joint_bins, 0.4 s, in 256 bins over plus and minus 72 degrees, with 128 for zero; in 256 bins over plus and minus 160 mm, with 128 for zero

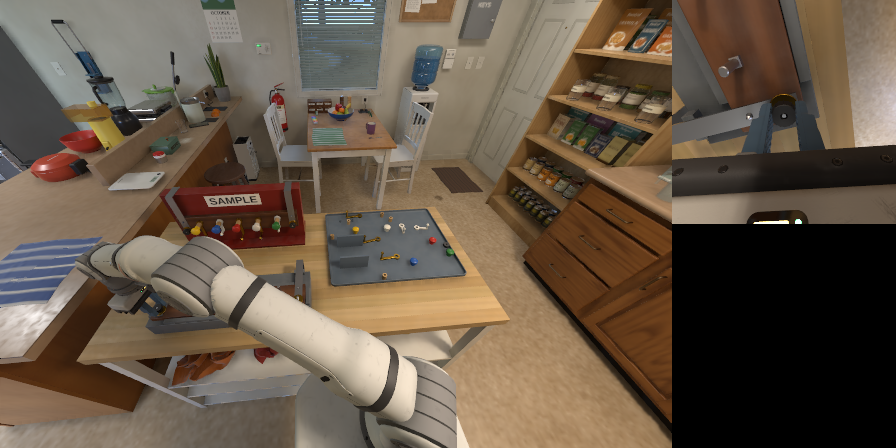R joints -63 58 56 0 65 165, 387 632 96, 0 0 -100, -98 22 0, 22. Torso joints 554. Base. Camera 6 140 731, 73 -9 -68, -12 -99 0

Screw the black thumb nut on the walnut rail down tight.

128 128 128 128 128 128 86 128 128 128 128
